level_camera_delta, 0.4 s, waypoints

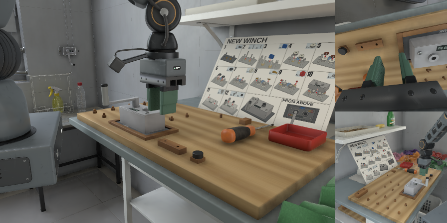R -13 119 539, -1 100 1, -62 -2 78, 32. Camera 219, 0 24 97, 100 0 0

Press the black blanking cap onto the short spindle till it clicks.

R566537391500501499500
